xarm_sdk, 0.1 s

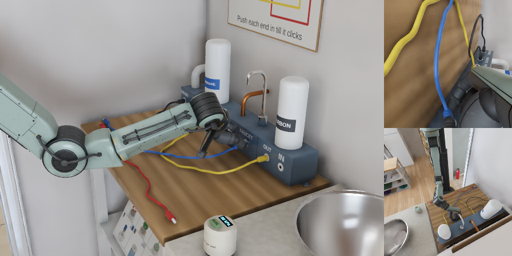R 783 223 895, 75 22 -62, -40 90 -17, 2, tips 18 40 129, 24 68 131, 8 54 76, -14 52 67. Base. Camera 568 -889 1465, 6 91 -41, 100 -7 0
arm.set_servo_cartesian([783.0, 223.0, 894.7, -164.3, 50.0, -143.7])
arm.set_gripper_position(15)
arm.move_thumb(18.4, 40.1, 128.6)
arm.move_index(24.4, 68.1, 131.2)
arm.move_middle(8.4, 54.2, 75.7)
arm.move_ring(-13.8, 52.1, 67.0)
base.move(0.0, 0.0, 0.0)

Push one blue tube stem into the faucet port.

arm.set_servo_cartesian([786.5, 224.0, 894.3, -164.2, 49.9, -143.7])
arm.set_gripper_position(0)
arm.move_thumb(20.2, 48.6, 124.8)
arm.move_index(26.0, 58.8, 125.5)
arm.move_middle(8.4, 54.2, 75.8)
arm.move_ring(-13.7, 52.2, 67.1)
